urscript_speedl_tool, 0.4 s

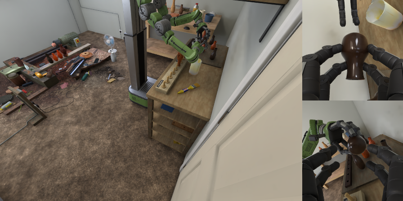R 420 459 1050, 49 0 87, 76 50 -42, 55, tips 18 -35 147, 18 35 147, -18 35 147, -18 -35 147. L 480 459 1135, 22 47 -86, -39 85 36, 41, tips 19 33 146, 18 -25 146, -18 -11 145, -18 19 145. Base. Camera 1514, 1 75 66, 100 -1 0

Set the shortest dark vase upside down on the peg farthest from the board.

speedl(in_tool([0.000, 0.001, 0.007, 0.00, 0.00, 0.00]), a=5) # right
rq_move(144) # right
set_thumb([0.000, 0.000, 0.000]) # right
set_index([0.000, 0.000, 0.000]) # right
set_middle([0.000, 0.000, 0.000]) # right
set_ring([0.000, 0.000, 0.000]) # right
speedl(in_tool([0.066, -0.003, 0.022, 0.21, 0.20, -0.15]), a=5) # left
rq_move(201) # left
set_thumb([0.000, 0.016, 0.008]) # left
set_index([0.003, -0.019, 0.012]) # left
set_middle([0.000, -0.021, 0.015]) # left
set_ring([0.003, 0.024, 0.016]) # left
set_base([0.000, 0.000, 0.000])
